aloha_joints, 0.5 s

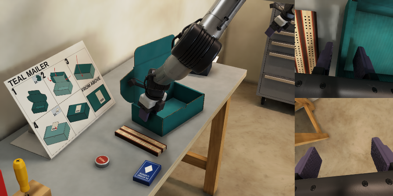R joints -33 3 61 106 49 -68 137, 102 -585 151, 47 -14 -87, -27 -96 1, 94. L joints 13 61 -65 99 31 -40 41, 339 374 66, 28 -7 -96, -24 -97 0, 40. Torso joints 635. Base. Camera -205 1327 778, 43 -75 -50, -86 -50 1
[0.226, 1.060, -1.133, 1.724, 0.538, -0.693, 0.711, 0.43, -0.583, 0.059, 1.061, 1.855, 0.857, -1.193, 2.389, 1.00, 0.635, 0.000, 0.000, 0.000]

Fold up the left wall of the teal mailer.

[0.226, 1.062, -1.133, 1.725, 0.539, -0.692, 0.710, 0.02, -0.584, 0.059, 1.061, 1.855, 0.858, -1.193, 2.389, 1.00, 0.635, 0.000, 0.000, 0.000]
